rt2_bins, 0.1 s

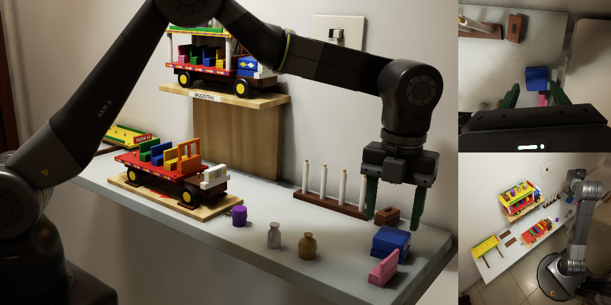R 476 -483 870, 0 1 -100, 13 -99 -1, 63. Base. Camera -253 -732 1222, 73 61 -32, 64 -77 1

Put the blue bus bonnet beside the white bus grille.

0 129 128 127 129 129 126 109 128 128 128
